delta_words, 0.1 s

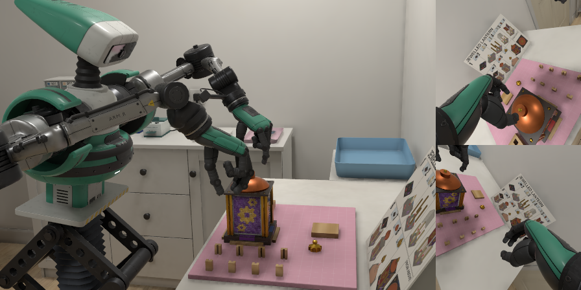R 5 324 974, 1 100 1, 96 -1 29, 16, tips 15 31 125, 24 62 125, 6 63 126, -10 40 66, -22 39 60. L 78 354 1299, 0 100 2, -77 -1 64, 33, tips 15 -14 124, 15 -79 125, 6 -44 70, -10 -40 62, -22 -40 56. Base. Camera 585, -1 24 97, 100 4 0

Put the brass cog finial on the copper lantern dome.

R right 0 open 1t500500500m500500500r500500500l500500500 L right 37 down 4 near 27 cw 4 close 1t500499500i500500500m501501503r500500502l501501504 B500500500
